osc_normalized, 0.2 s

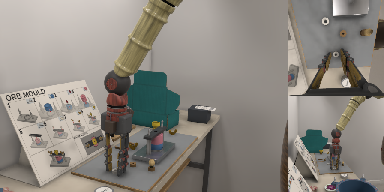R 584 365 851, 1 0 -100, -87 -50 -1, 35. Camera -197 811 1259, 80 -57 -19, -57 -82 4

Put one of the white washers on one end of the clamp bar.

[0.002, -0.003, -0.003, 0.000, 0.000, 0.000, 0.78]
